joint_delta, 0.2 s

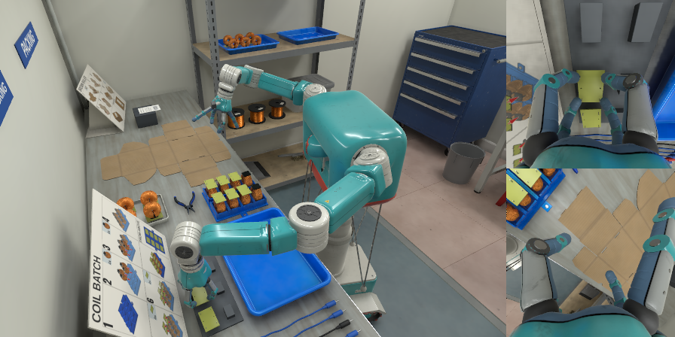R joints 89 60 -51 109 -94 95 -39, 502 -195 1007, 36 10 -93, 27 -96 0, 75, tips 0 -44 123, 96 0 108, 0 44 123, -96 0 108. L joints 81 58 -73 52 -86 87 -109, 598 441 829, -1 0 -100, -49 -87 0, 46, tips 0 29 123, 30 0 123, 0 -30 123, -31 0 123. Torso joints 324. Base. Camera 510 957 1604, -11 -81 -58, -99 15 -2

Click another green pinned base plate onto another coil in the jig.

R500500500500500500500501t500500500i500500500m500500500r500500499 L514505502502502516502485t500492497i488500496m500513496r513500495 B500500500
